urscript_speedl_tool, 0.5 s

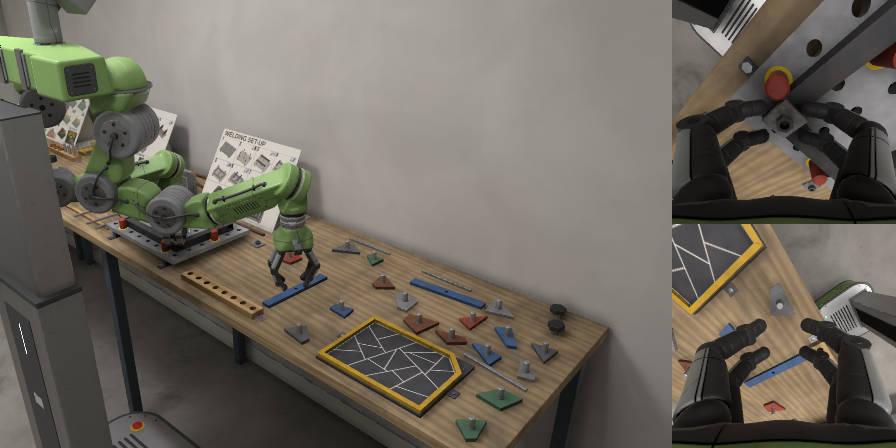R -100 719 1259, -1 100 0, -97 -1 -24, 37, tips 19 -27 147, 18 27 147, -18 26 146, -18 -26 146. L -492 813 1663, 0 100 0, -8 0 100, 33, tips 18 25 131, 18 -24 131, -18 -24 131, -18 24 131. Base. Camera 873, 0 41 91, 100 0 0

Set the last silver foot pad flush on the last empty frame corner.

speedl(in_tool([0.000, 0.001, 0.000, 0.00, 0.00, 0.00]), a=5) # right
rq_move(180) # right
set_thumb([0.000, 0.000, 0.000]) # right
set_index([0.000, 0.000, 0.000]) # right
set_middle([0.000, 0.000, 0.000]) # right
set_ring([0.000, 0.000, 0.000]) # right
speedl(in_tool([-0.085, 0.025, -0.100, 0.00, 0.00, 0.11]), a=5) # left
rq_move(174) # left
set_thumb([0.000, 0.005, 0.000]) # left
set_index([0.000, -0.008, 0.000]) # left
set_middle([0.000, -0.008, 0.000]) # left
set_ring([0.000, 0.008, 0.000]) # left
set_base([0.000, 0.000, 0.000])
